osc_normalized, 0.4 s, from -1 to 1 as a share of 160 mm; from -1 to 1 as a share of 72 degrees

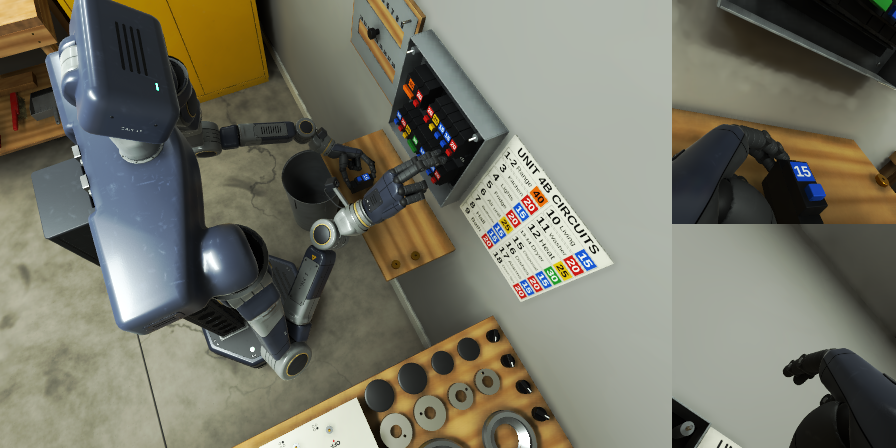R 489 -195 1350, 99 -13 -2, 2 2 100, 96, tips 15 -13 123, 23 106 124, 6 107 125, -10 40 66, -22 39 60. L 513 52 925, -2 -89 -45, -100 2 0, 69, tips 16 -6 125, 23 -90 125, 6 -89 125, -10 -43 56, -22 -42 51. Base. Camera 141 -443 1989, 20 34 -92, 90 -44 3

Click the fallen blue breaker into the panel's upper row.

[-0.003, -0.001, 0.001, 0.000, 0.000, 0.000, -1.00, 0.000, 0.000, 0.000, 0.000, 0.000, 0.000, 0.000, 0.000, 0.000, 0.000, 0.000, 0.000, 0.000, 0.000, 0.000, 0.002, 0.000, -0.069, 0.000, 0.000, 0.000, -0.14, 0.000, 0.000, 0.000, 0.000, 0.000, 0.000, 0.000, 0.000, 0.000, 0.000, 0.000, 0.000, 0.000, 0.000, 0.000, 0.000, 0.000, 0.000]
